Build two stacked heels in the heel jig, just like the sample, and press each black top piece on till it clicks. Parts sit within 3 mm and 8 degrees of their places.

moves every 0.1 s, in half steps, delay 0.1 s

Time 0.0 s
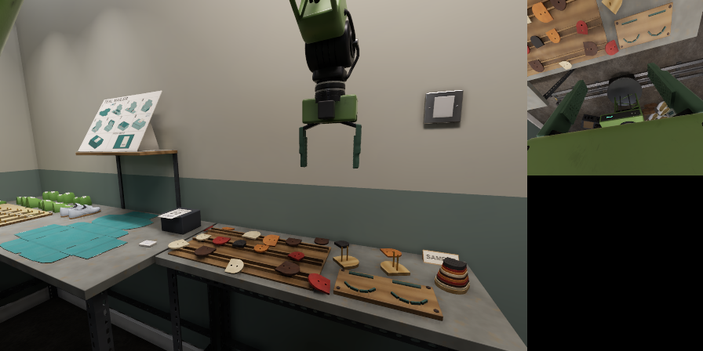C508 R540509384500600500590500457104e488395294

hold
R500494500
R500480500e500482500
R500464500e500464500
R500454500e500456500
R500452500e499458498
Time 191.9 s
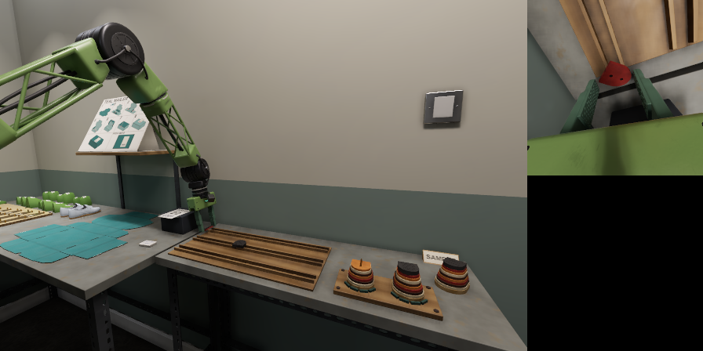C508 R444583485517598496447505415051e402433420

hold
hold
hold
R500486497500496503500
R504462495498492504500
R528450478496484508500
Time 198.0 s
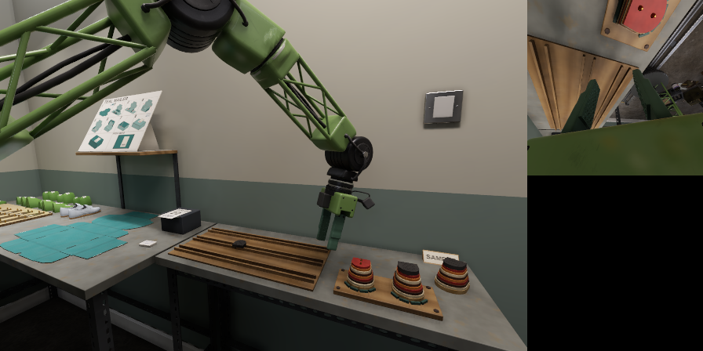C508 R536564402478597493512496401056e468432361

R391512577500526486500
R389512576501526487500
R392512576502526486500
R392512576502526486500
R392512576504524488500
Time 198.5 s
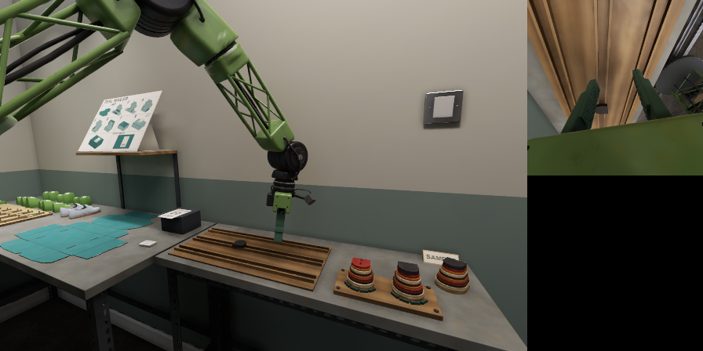C508 R507568422491600497486496401056e448422374

R395512574505524489500
R409510562503522490500
R431506548503516493500
R459504529502510496500
R484502512
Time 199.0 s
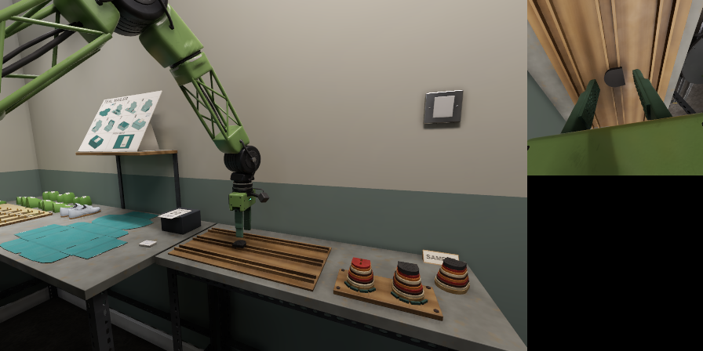C508 R483570439500600501467501405056e433418384

hold
R500500500
hold
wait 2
R500500503
hold
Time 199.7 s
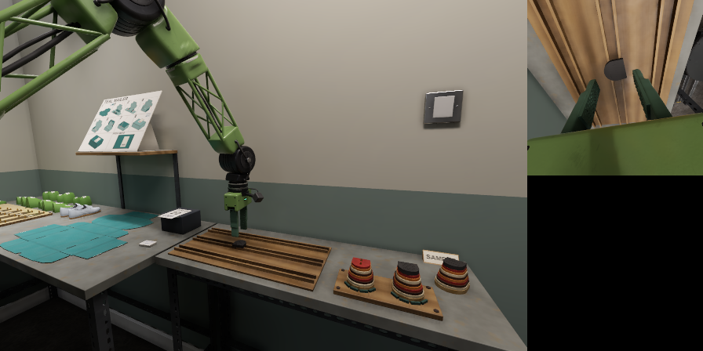C508 R482571440500600501467501406056e433418384

hold
hold
R500516500500500500493
R500530500
R500536500
R500532500
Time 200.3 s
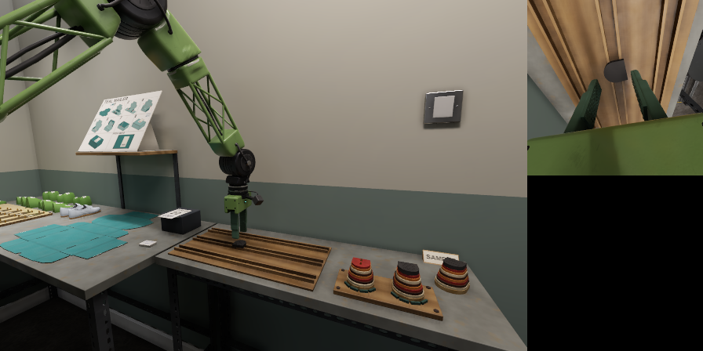C508 R482575440500600501467501406049e435421386

R500530500
R500526500
R500518500
R500514500
hold
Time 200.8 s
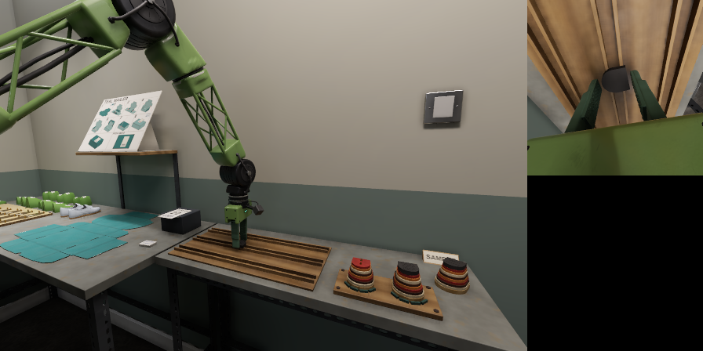C508 R482582440500600501467501406049e437425389

hold
hold
R500500500500500500483
hold
hold
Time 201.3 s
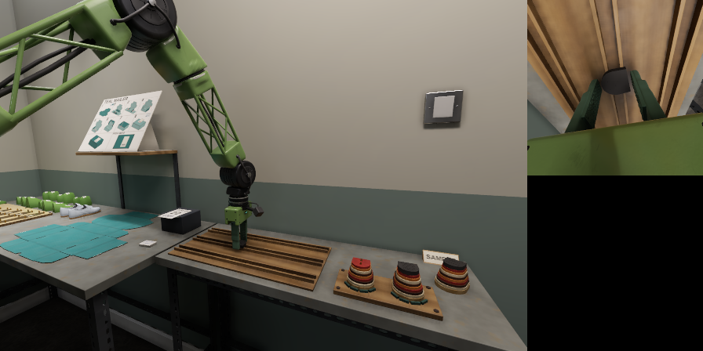C508 R482582440500600501467501406041e437425389

hold
hold
hold
R505490497500490500500
R516468488500472500490
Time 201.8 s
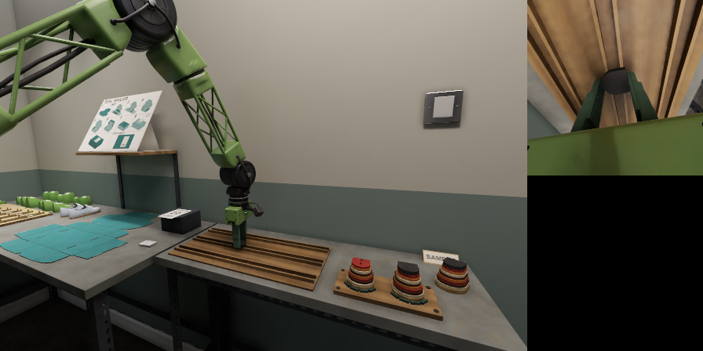C508 R482581440500600501469501405038e437424388

R533458477500454500500
R550468467500440500500
R562480459499432498500
R564484455499430498500
R567486455500428500500
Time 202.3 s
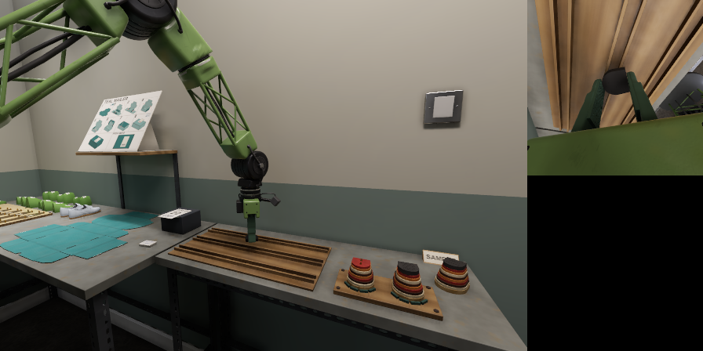C508 R495573431500600501524501403037e442421379

R568490454500428500500
R567490455499430498500
R565488457499430498500
R567490455500428500500
R565490454500428500500
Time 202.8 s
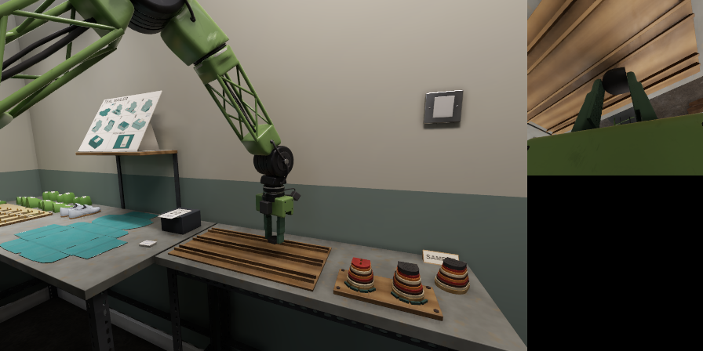C508 R513570419499600500580501440037e452422370

R567488455500430497500
R567490455499430498500
R567490455500430500500
R567490455500430500500
R567488455499428498500
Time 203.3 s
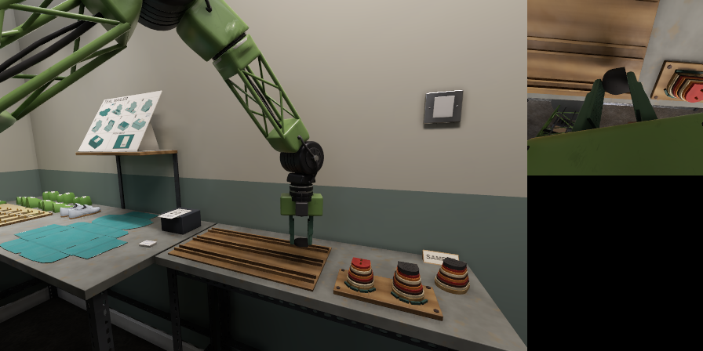C508 R532567406500600500600500502037e461425361

R564490455499428498500
R564490455500430500500
R567490455500430500500
R568490454500428500500
R567490455500428500500
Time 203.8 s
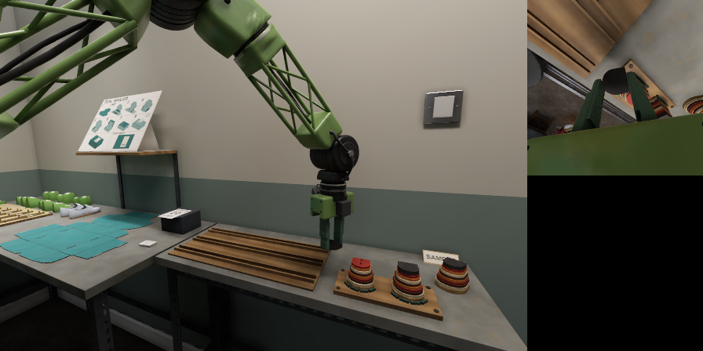C508 R550564394499600500577501564037e470429353

R562490459500434497500
R552492466500444497500
R536492475500462500500
R516498488500482500500
hold
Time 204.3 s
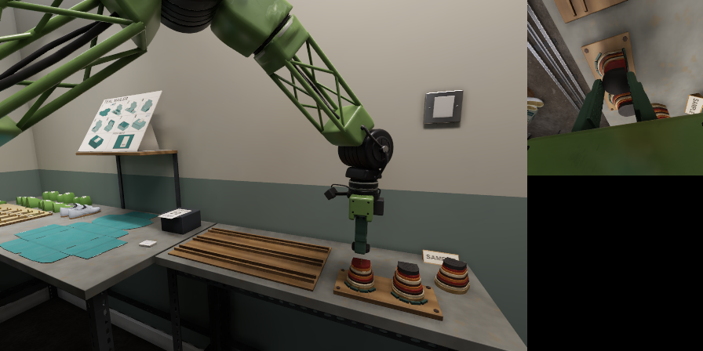C508 R561563386500600500543500590037e475432348

hold
hold
R501514502500502500500
R501528502
R501532502500502500500
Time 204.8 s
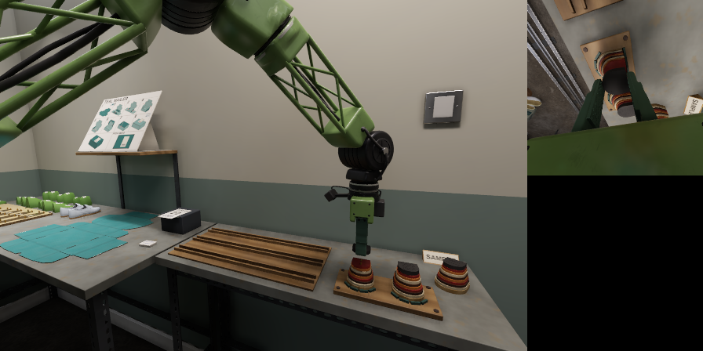C508 R561566386500600500543500590037e476434348

R500524500500502500500
R500518500
R500514500
R500510500
R500508500
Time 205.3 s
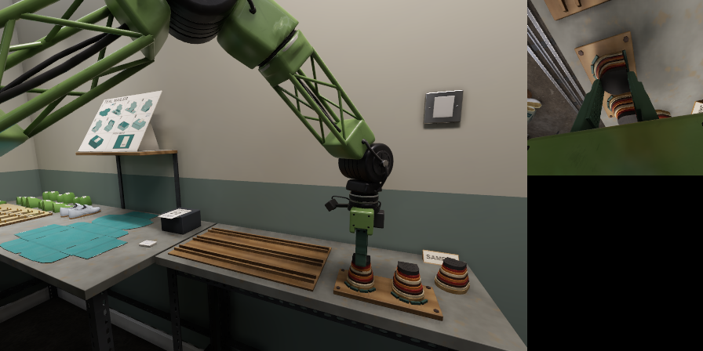C508 R561570386500600500544500590039e478436349

R500508500
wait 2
R500514500
R500520500
R500524500
R500526500
R500528500
R500526500
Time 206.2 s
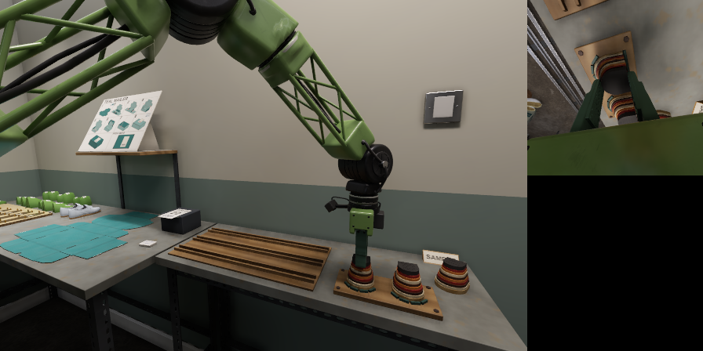C508 R561571386500600500544500590040e478436349

R500518500
R500508500
R500500500
R500496500
R500494500
hold
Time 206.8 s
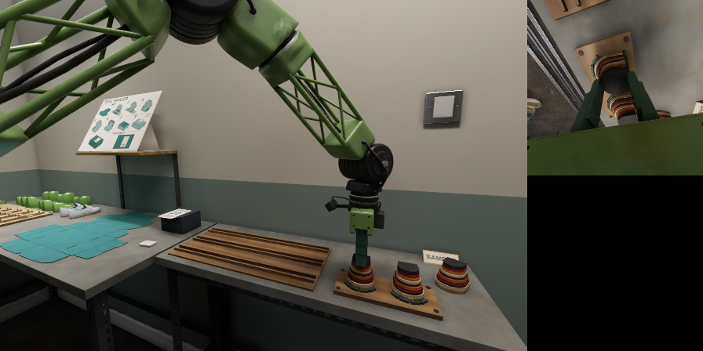C508 R561570386500600500544500590040e478436349

hold
hold
R500504500
R500508500
hold
hold
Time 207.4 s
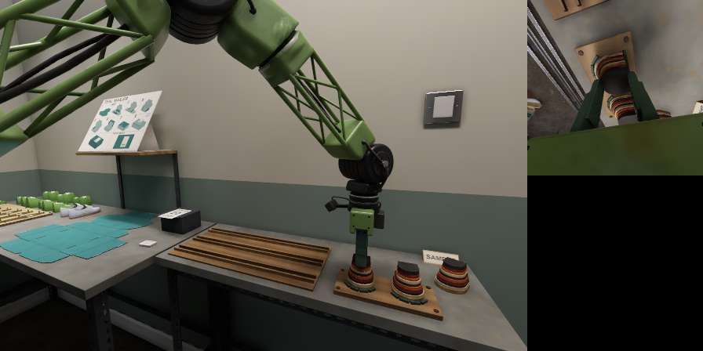C508 R561570386500600500544500590040e478436349

R500504500500500500510
R500504500500500500508
hold
hold
hold
hold
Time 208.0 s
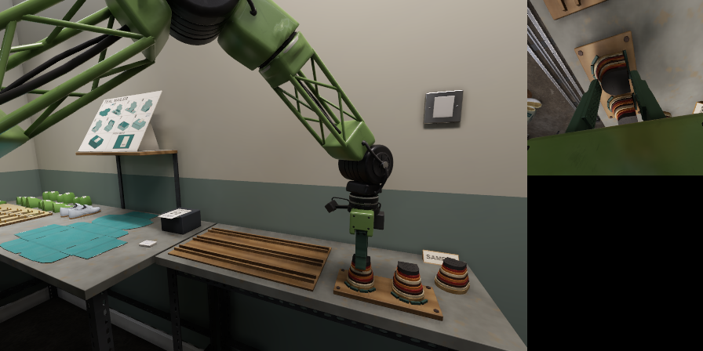C508 R561571386500600500544500590048e478436349

R500476500500500500540
R503450498500500500540
R518424487500500500540
R535412477500500500540
R546412468501500502527
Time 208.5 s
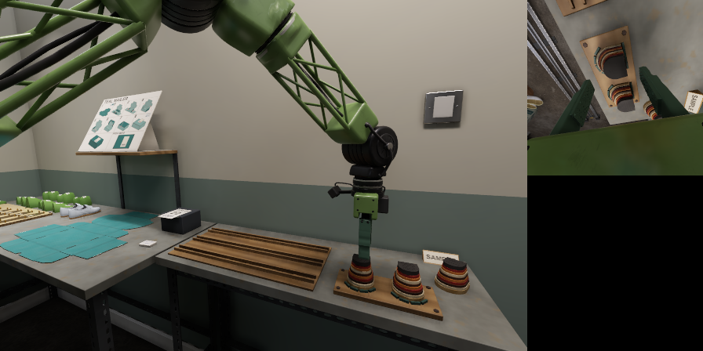C508 R565556384500600500544500590091e475431345

R546416468
R539436472500500500500
R528456480
R514478492
hold
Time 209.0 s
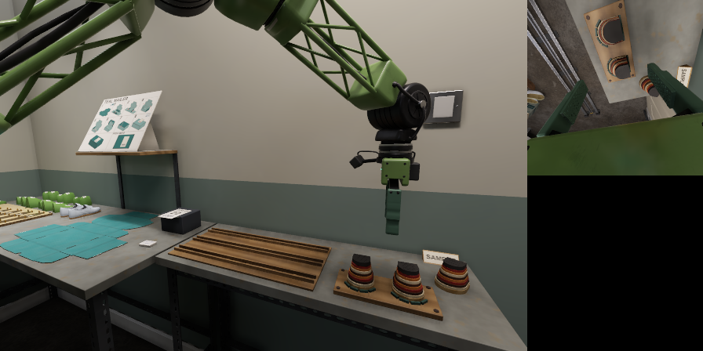C508 R574541377500600500544500590104e476429340

R500500500
hold
hold
hold
hold
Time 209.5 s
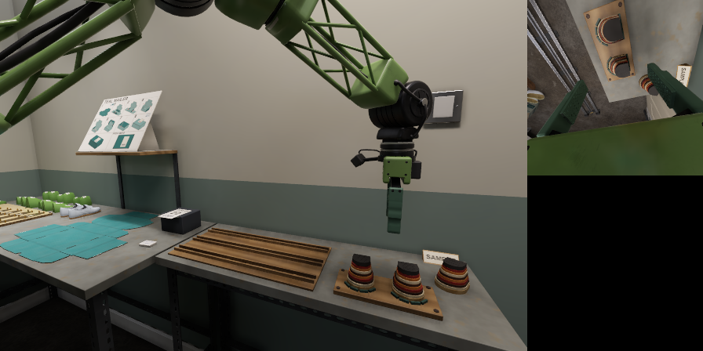C508 R574541377500600500544500590104e476429340

hold
hold
hold
hold
hold
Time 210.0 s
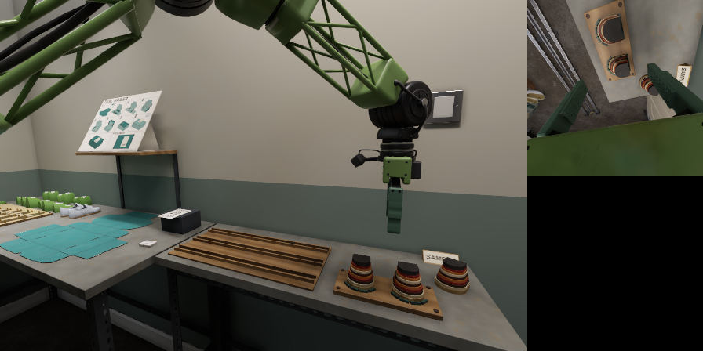C508 R574541377500600500544500590104e476429340

done
